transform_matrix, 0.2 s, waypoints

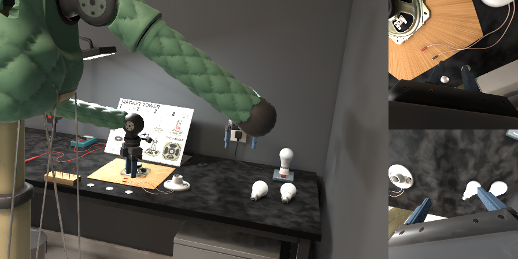R 672 -611 201, 0 0 -100, 47 -88 0, 110. L 509 -192 63, 0 0 -100, -71 -70 0, 42. Base. Camera -1024 -777 659, 95 21 -23, 23 -97 8
right matrix: 0.884 0.468 0.001 0.672 0.468 -0.884 -0.001 -0.611 0.000 0.001 -1.000 0.201; gripper: 0.110
left matrix: 0.700 -0.714 0.000 0.509 -0.714 -0.700 -0.002 -0.192 0.001 0.002 -1.000 0.063; gripper: 0.042
base: 0.000 0.000 0.000

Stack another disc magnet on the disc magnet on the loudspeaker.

left matrix: 0.700 -0.714 -0.003 0.469 -0.714 -0.700 -0.002 -0.202 -0.001 0.004 -1.000 0.048
